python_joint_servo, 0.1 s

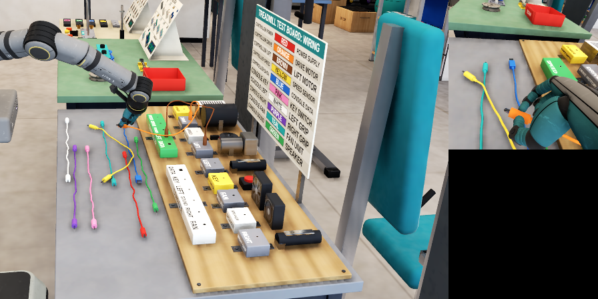R joints 35 69 42 71 0 61 -55, 508 42 854, -50 19 -84, 55 82 -15, 2, tips 14 28 91, 16 48 93, 5 37 53. Torso joints 578. Base. Camera 352 -1774 1542, 25 89 -38, 97 -24 7
arm.servo_j([0.611, 1.198, 0.725, 1.241, -0.004, 1.067, -0.959])
arm.gripper.move(0.002)
arm.move_thumb(0.014, 0.028, 0.091)
arm.move_index(0.016, 0.048, 0.093)
arm.move_middle(0.005, 0.037, 0.053)
torso.move(0.578)
base.move(0.000, 0.000, 0.000)

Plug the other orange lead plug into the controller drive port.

arm.servo_j([0.739, 0.950, 0.815, 1.576, -0.012, 0.751, -1.042])
arm.gripper.move(0.000)
arm.move_thumb(0.015, 0.039, 0.085)
arm.move_index(0.017, 0.035, 0.086)
